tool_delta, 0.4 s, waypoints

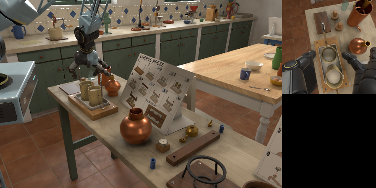R -298 405 1133, -22 86 46, 91 1 41, 82, tips 0 -54 176, 30 123 158, 0 52 178, -30 123 159. Camera 580, 0 42 91, 100 0 0

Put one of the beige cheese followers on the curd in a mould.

R502499501499499500498t500502500i500501500m500498500r500503498
